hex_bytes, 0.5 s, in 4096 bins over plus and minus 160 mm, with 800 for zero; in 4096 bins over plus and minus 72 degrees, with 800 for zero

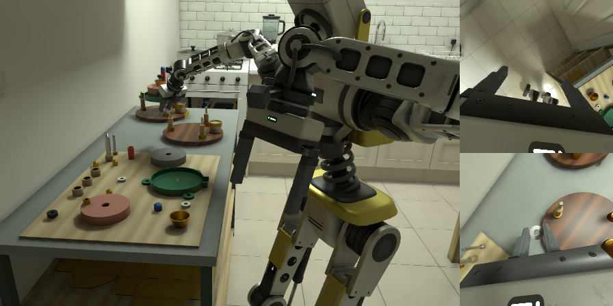R -260 421 1555, -40 82 41, 73 0 69, 27. L 55 264 518, -24 95 -19, -62 0 78, 110. Base. Camera 575, 1 37 93, 100 -2 0

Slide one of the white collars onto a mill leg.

8EDACE8E079B801885FCC800800800800800800000800800800
